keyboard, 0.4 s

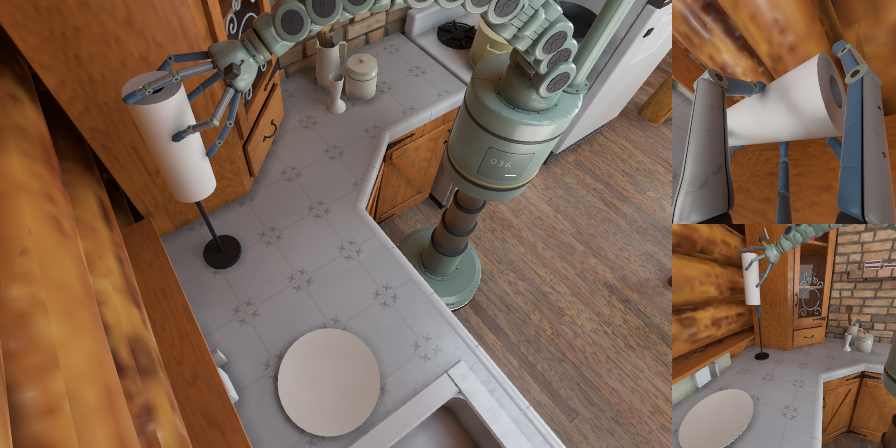R -311 544 569, -81 43 -40, -46 -5 88, 80, tips 0 -51 191, 102 -33 189, 27 37 190, -25 35 191, -102 -33 189. Camera 1181, 1 85 53, 100 -1 0

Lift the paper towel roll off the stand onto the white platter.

> d59 f26 s67 q2 x15
